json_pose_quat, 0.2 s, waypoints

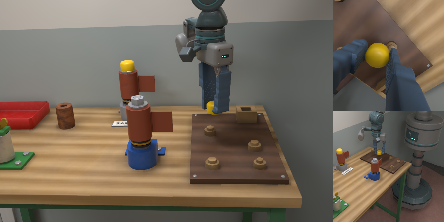R 611 64 84, 0 0 -100, 70 -71 0, 35. Camera 424 831 399, 33 -86 -39, -94 -34 -5
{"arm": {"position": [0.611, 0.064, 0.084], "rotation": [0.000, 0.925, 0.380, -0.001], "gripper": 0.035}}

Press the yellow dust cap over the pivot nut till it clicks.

{"arm": {"position": [0.673, 0.124, 0.138], "rotation": [-0.002, 0.925, 0.380, -0.002], "gripper": 0.025}}
